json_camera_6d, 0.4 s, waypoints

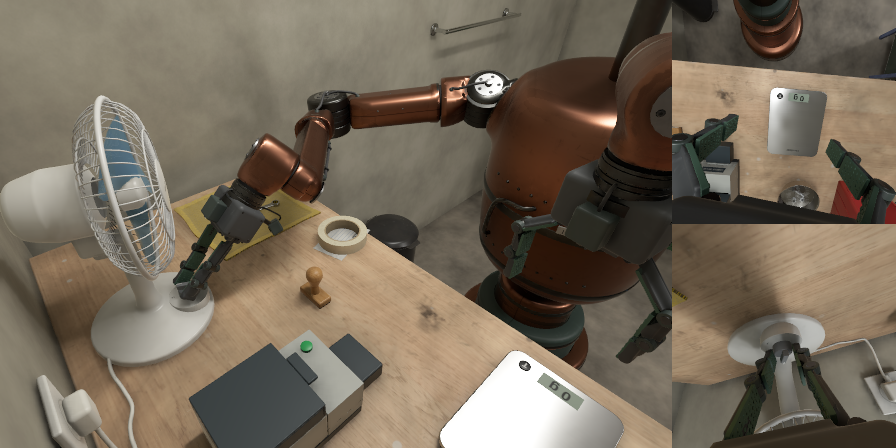R -267 105 697, -57 81 11, 58 49 -65, 30. L 279 106 472, 1 80 61, 52 51 -68, 138. Camera 565, -1 -80 -60
{"right": {"position": [-0.267, 0.105, 0.697], "rotation": [0.583, 0.314, 0.749, 0.576, 0.491, -0.654], "gripper": 0.030}, "left": {"position": [0.279, 0.106, 0.472], "rotation": [0.854, -0.320, 0.411, 0.521, 0.514, -0.682], "gripper": 0.138}}

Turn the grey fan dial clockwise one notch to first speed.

{"right": {"position": [-0.266, 0.106, 0.694], "rotation": [0.686, 0.445, 0.576, 0.269, 0.580, -0.768], "gripper": 0.016}, "left": {"position": [0.279, 0.106, 0.472], "rotation": [0.850, -0.323, 0.415, 0.526, 0.511, -0.680], "gripper": 0.138}}
